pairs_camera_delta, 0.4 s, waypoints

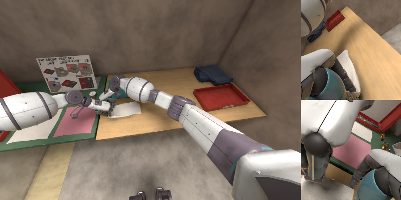R -331 51 828, -3 71 71, -99 7 -12, 19, tips 21 31 153, 23 85 155, 9 54 93. L -305 106 750, 1 56 83, -97 20 -13, 0, tips 22 -44 154, 25 -65 155, 9 -56 78. Base. Camera 700, 0 -64 -77

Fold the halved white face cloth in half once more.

R: position x=+0 y=+4 z=+5 grip=-1 thumb thumb_x=+0 thumb_y=+0 thumb_z=+1 index index_x=+0 index_y=+0 index_z=+0 middle middle_x=+0 middle_y=+0 middle_z=-1 | L: position x=+0 y=+0 z=+0 thumb thumb_x=+1 thumb_y=-18 thumb_z=-6 index index_x=+2 index_y=+17 index_z=-6 middle middle_x=+0 middle_y=+0 middle_z=+0 | base forward=+0 left=+0 turn_left=+0.0
